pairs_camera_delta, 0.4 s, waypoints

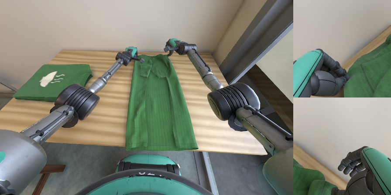R 150 -328 693, -16 10 98, -12 -99 8, 37, tips 15 21 124, 21 72 125, 4 73 125, -12 73 122, -27 75 109. L -83 -302 740, 8 6 100, -18 98 -4, 0, tips 15 -51 121, 22 -53 126, 4 -46 125, -12 -47 122, -28 -49 109. Base. Head 3 46. Camera 1248, -1 -57 -82

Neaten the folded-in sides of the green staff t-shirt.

R: position x=+13 y=+8 z=-36 rotation rx=-9.1 ry=+1.2 rz=-2.1 grip=+1 thumb thumb_x=+0 thumb_y=-1 thumb_z=+0 middle middle_x=+0 middle_y=+1 middle_z=+0 ring ring_x=+0 ring_y=+0 ring_z=+0 | L: position x=+0 y=+1 z=+2 rotation rx=-0.1 ry=+0.0 rz=+0.0 thumb thumb_x=+6 thumb_y=-30 thumb_z=-20 index index_x=-3 index_y=+24 index_z=-12 middle middle_x=+2 middle_y=+11 middle_z=-7 ring ring_x=+0 ring_y=+0 ring_z=+0 | base forward=+0 left=+0 turn_left=+0.0
